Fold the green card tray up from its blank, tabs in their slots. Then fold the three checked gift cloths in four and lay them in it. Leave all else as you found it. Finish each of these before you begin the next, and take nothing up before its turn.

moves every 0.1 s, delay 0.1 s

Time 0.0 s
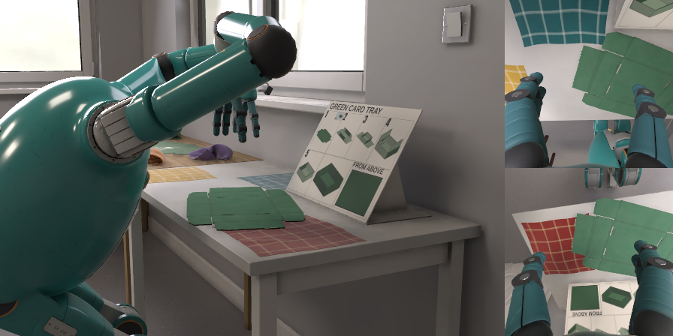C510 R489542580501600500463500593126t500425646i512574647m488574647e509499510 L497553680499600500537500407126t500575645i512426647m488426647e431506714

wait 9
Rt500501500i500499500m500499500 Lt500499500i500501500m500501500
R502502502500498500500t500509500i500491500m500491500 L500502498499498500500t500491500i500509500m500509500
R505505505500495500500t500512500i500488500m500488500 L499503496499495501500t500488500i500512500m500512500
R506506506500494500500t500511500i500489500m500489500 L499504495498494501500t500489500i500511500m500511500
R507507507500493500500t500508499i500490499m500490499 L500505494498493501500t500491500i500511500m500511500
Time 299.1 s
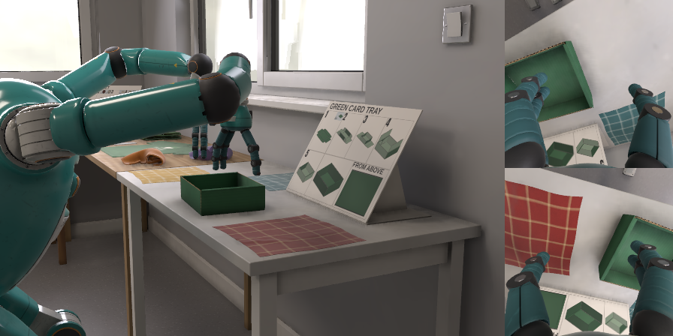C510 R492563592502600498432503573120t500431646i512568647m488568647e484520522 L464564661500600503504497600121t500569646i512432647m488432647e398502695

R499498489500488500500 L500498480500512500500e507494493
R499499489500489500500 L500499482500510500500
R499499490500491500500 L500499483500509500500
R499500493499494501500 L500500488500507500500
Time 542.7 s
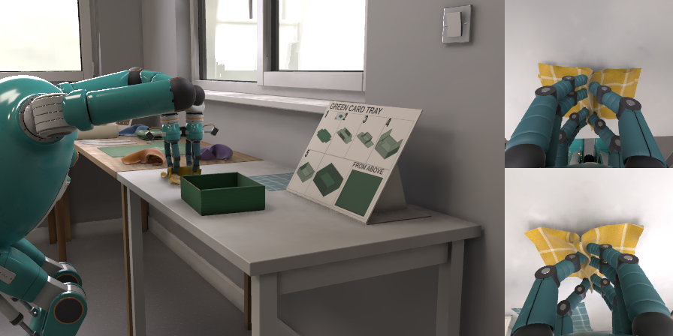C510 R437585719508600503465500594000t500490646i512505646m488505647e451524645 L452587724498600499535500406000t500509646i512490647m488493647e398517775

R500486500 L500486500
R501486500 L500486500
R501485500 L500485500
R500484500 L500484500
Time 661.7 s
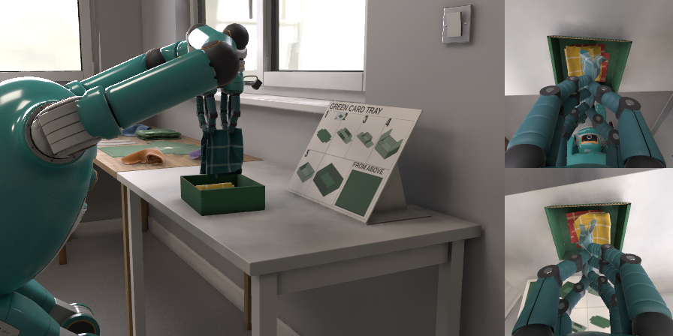C510 R473545631509600504464500593000t500493645i512507646m488505647e483504558 L486547636493600497536500407000t500508646i512496647m488496647e432503683

R500511495498500499500 L500511496498500499500
R501511495498500499500 L501512495498500499500
R501510495497500499500 L502510495497500499500
R501509495496500499500 L502508495496500499500
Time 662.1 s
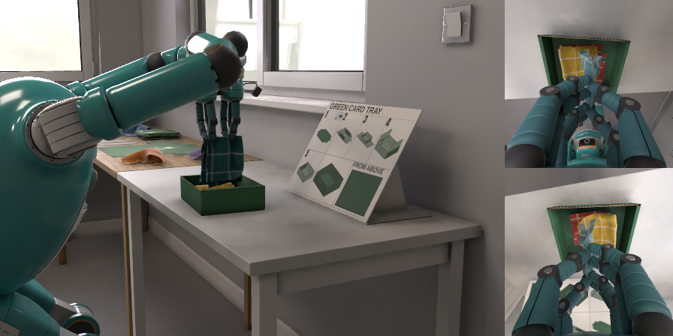C510 R473549629511599501464503593000t500493645i512507646m488505647e484506558 L486551634494600494536496407000t500508646i512496647m488496647e432506685

R501508495495500499500 L502508495495500498500
R502507495495500498500 L501507495495500498500
R502506495495500498500e498497503 L502506495494500498500
R502506494494500498500e496492503 L502506494494500498500
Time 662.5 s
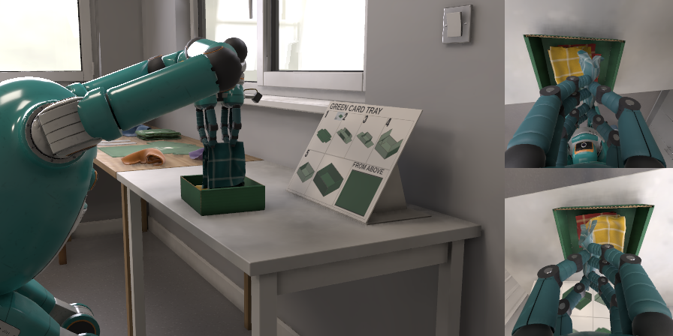C510 R474553627513599494464510593000t500493645i512507646m488505647e484507559 L487555632496599487536489407000t500508646i512496647m488496647e432509687

R502506495494500498500e495490503 L502506495495500498500
R502505495495500498500e496493503 L502505495495500498500
R502505495495500498500 L502506495494500498500
R502506495495500498500 L502506495495500498500
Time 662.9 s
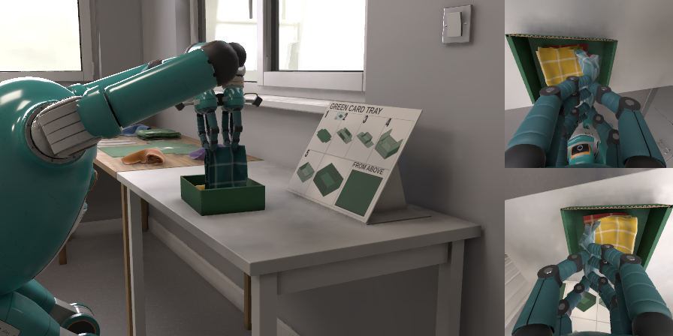C510 R475555624516598486465519592000t500493645i512507646m488505647e482504560 L488557629499598479535481408000t500508646i512496647m488496647e432511689

R502506495495500498500e498498504 L502506495495500498500
R501506495496500498500e497495503 L502506496495500498500
R501505496496500498500e496493503 L501505496496500498500
R501505496496500499500e497495502 L501505496496500499500
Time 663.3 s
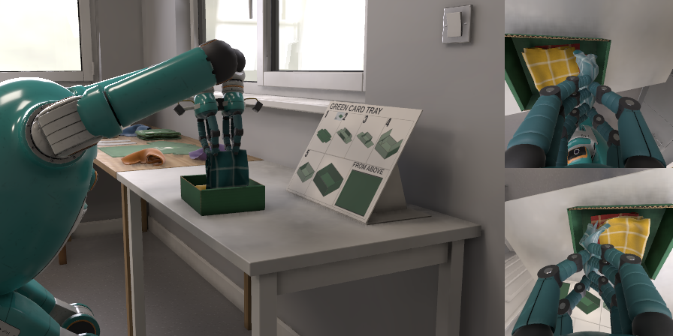C510 R476558622518596479466526590000t500493645i512507646m488505647e482503562 L489560627502596472535473410000t500508646i512496647m488496647e431515692

R502504496497500499500e498497502 L501505497497500499500
R501504497497500499500 L502504497497500499500
hold
R500501500
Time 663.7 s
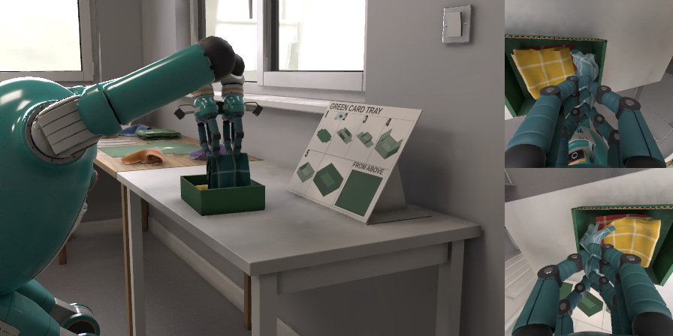C510 R476560620520594474466532589000t500493645i512507646m488505647e481501563 L489562625504594467534468412000t500508646i512496647m488496647e431517693

hold
hold
hold
hold
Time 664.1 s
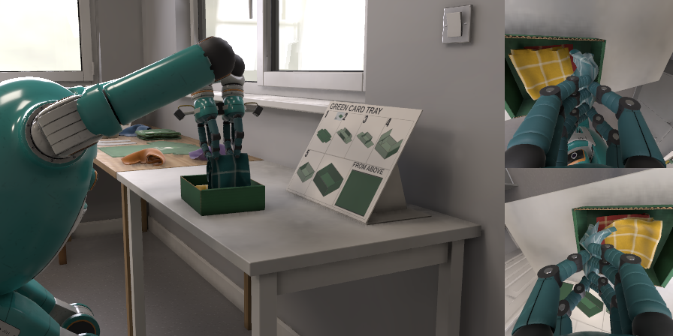C510 R476560620520594474466532589000t500493645i512507646m488505647e481502563 L489562625504594467534467412000t500508646i512496647m488496647e431517693

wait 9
R500499499 L500499499
R501497498 L501498498
R501496497 L501497497
R502497496 L502497496
R502498495 L502498495
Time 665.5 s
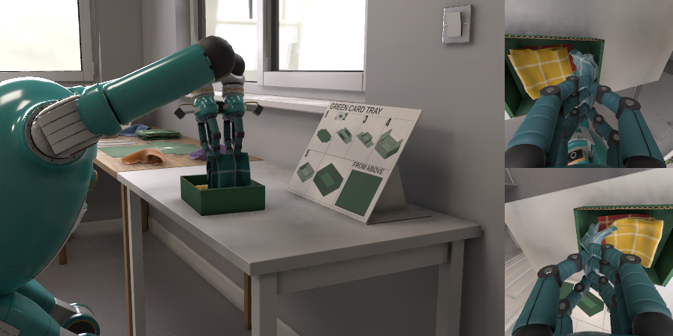C510 R477559619520594474466532589000t500493645i512507646m488505647e481501562 L490561624504594467534467412000t500508646i512496647m488496647e431517693

R502500495 L502500494
R502501495 L502501495
R502501496 L502501496
R501502497 L501502498
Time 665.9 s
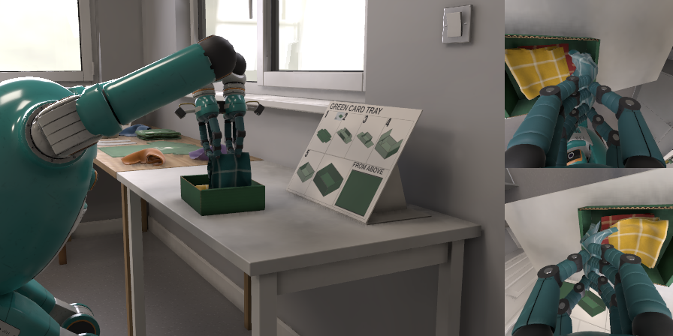C510 R478559617520594474466532589000t500493645i512507646m488505647e481501560 L490561622504594467534467412000t500508646i512496647m488496647e432516691

R500504499 L500504499
R500506500 L500506500
R500506500 L500506500
R500506500 L500506500
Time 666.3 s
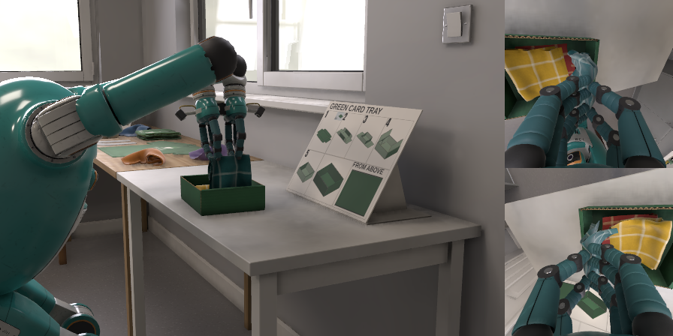C510 R478560617520594474466532589000t500493645i512507646m488505647e482502559 L491562621504594467534467412000t500508646i512496647m488496647e433517690

R500505500 L500505500
hold
hold
L500500500
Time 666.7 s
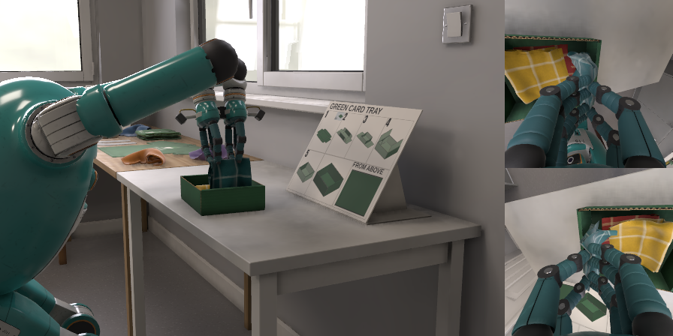C510 R478562617520594474466532589000t500493645i512507646m488505647e482503560 L491564621504594467534467412000t500508646i512496647m488496647e433518691

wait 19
R500498499 L500498500
R500496499 L500495500
R501494499 L501494499
R501494498 L501494498
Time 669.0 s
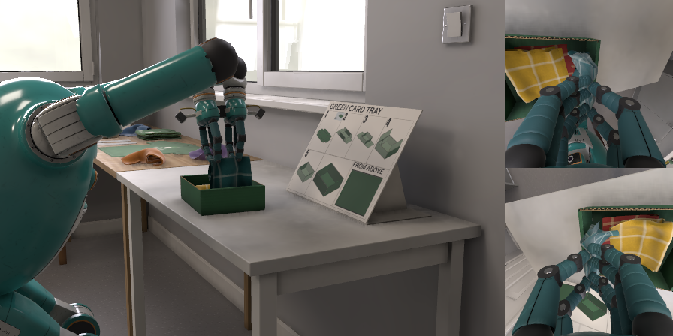C510 R478561616520594474466532589000t500493645i512507646m488505647e482503559 L491563621504594467534467412000t500508646i512496647m488496647e433518691

R501495497500499500500 L501495497
R502497496 L501496496
R502498495 L502498495
R502499494 L503499494
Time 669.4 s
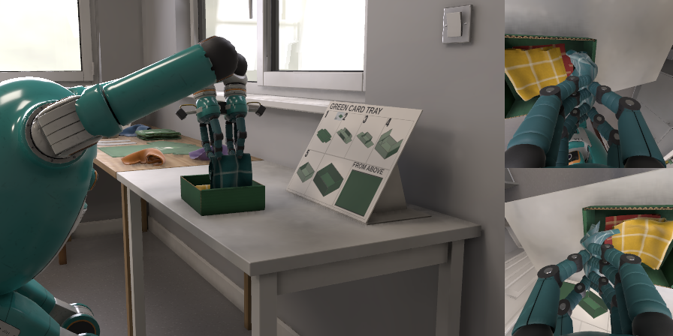C510 R479559615520594474466532588000t500493645i512507646m488505647e482502558 L491561620504594467534467412000t500508646i512496647m488496647e433517689

R502501496 L502501495
R501503498 L500503498
R500505500 L500505501
R500506500 L500506501
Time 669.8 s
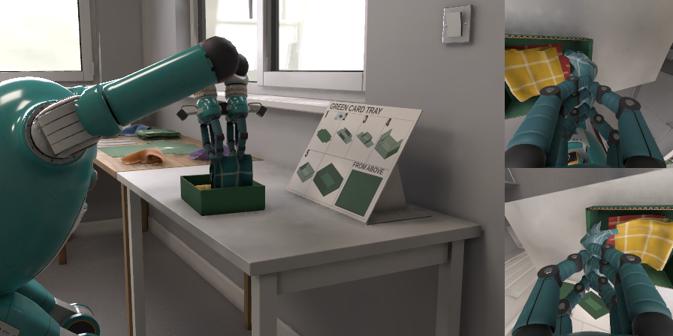C510 R479560613520594474465532588000t500493645i512507646m488505647e483502556 L492562618504594467534467412000t500508646i512496647m488496647e434517688

R500507501 L500506501
R499506501 L500506501
L500504501
R500501500
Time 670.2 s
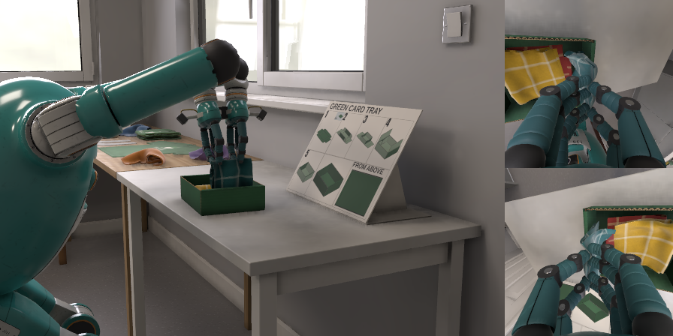C510 R479562614520594474466532588000t500493645i512507646m488505647e483503557 L492564619504594467534467412000t500508646i512496647m488496647e434518688

hold
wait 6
R499500502 L499500502
R498500504e498497503 L498500504
R498500505e497497506 L498500505
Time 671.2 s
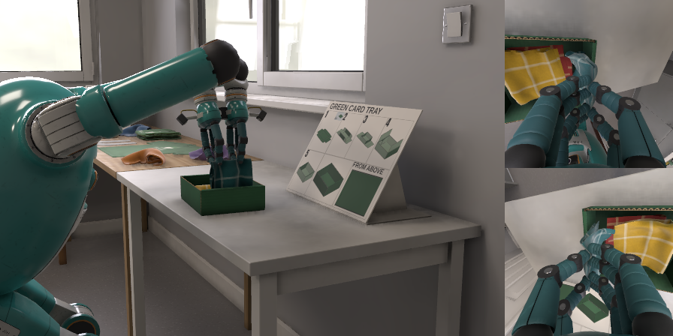C510 R479562614520594474466532588000t500493645i512507646m488505647e483503557 L492564619504594467534467412000t500508646i512496647m488496647e434518689

R498500506499501500500 L498500506499500499500
R497500507 L497500506
R497500508 L497500507
R497501508499500499500 L497501508499500500500e493497508
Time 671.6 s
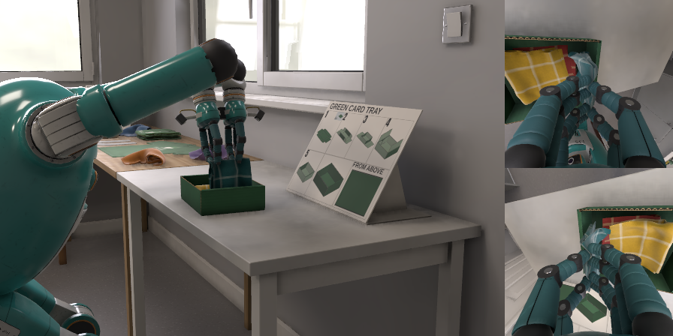C510 R478562617520594473466533588000t500493645i512507646m488505647e482503560 L490564622505594466534466412000t500508646i512496647m488496647e433519691

R497502508 L497502508e494500508
R497503508 L497503508499500500500e493501509
R497504509499500500500 L497503508499500500500e495504508
R497504508 L497503508e494503508
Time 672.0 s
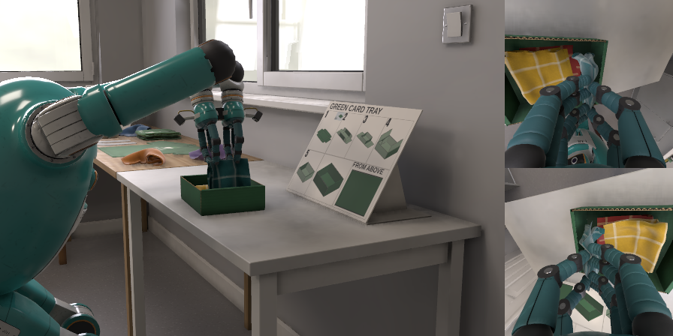C510 R476563620521594472467534588000t500493645i512507646m488505647e481503564 L489565625505593465534465413000t500508646i512496647m488496647e430519695

R497503508 L497503508
R497502507 L497503508
R497502507 L497502507
R497502507 L498502507
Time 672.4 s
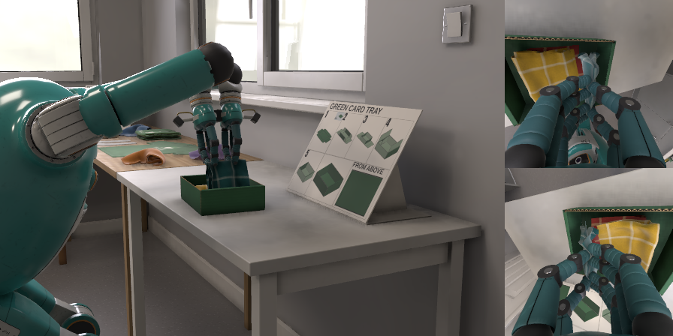C510 R475565624521593471467535588000t500493645i512507646m488505647e480504568 L488567629505593464534465413000t500508646i512496647m488496647e428520698

R498502507 L498502506
R498502506 L498502505
R498501504 L498501504
R499500502 L499500503
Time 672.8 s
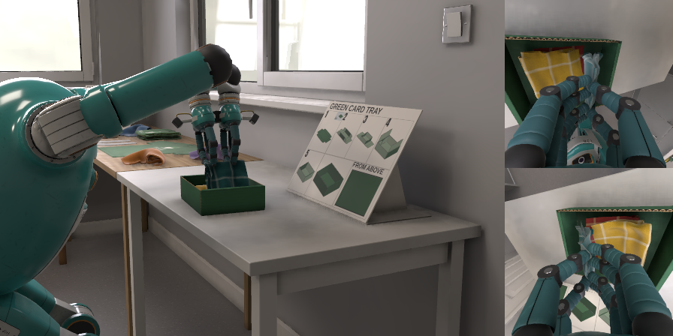C510 R474565626521593471467535588000t500493645i512507646m488505647e479505571 L487567631505593464534465413000t500508646i512496647m488496647e426520700

L500500501
hold
hold
R499501502 L499501502
R498501504 L498501504
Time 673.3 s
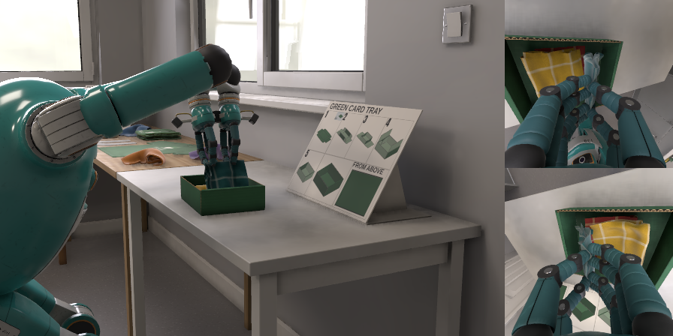C510 R474565627521593471467535588000t500493645i512507646m488505647e479505572 L487567632505593464534465413000t500508646i512496647m488496647e426520700

R498501506 L498501506
R498501507501500500500 L498501507
R497501508 L497501508
R497501508 L497501508
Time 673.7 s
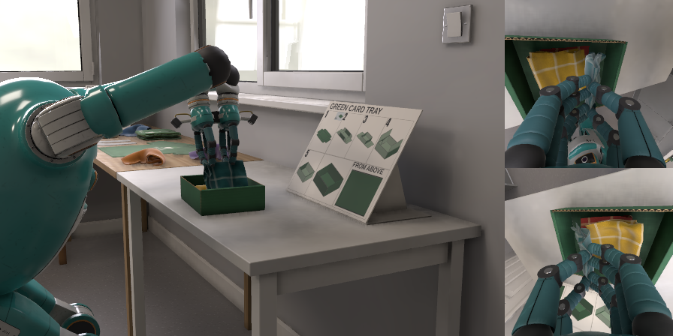C510 R473566630521594472467534588000t500493645i512507646m488505647e478506574 L486568635505593464534465413000t500508646i512496647m488496647e425521702

R497501508 L497501508
R497502507 L497501507501500500500
R498501506 L498501506
R498501505501500500500 L498501505
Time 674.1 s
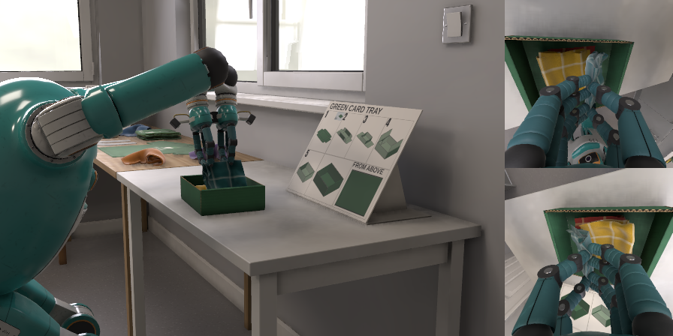C510 R472567633521594472467534588000t500493645i512507646m488505647e476506577 L485568638505593465534465412000t500508646i512496647m488496647e423521704

hold
L500500501
R500500500
hold
hold
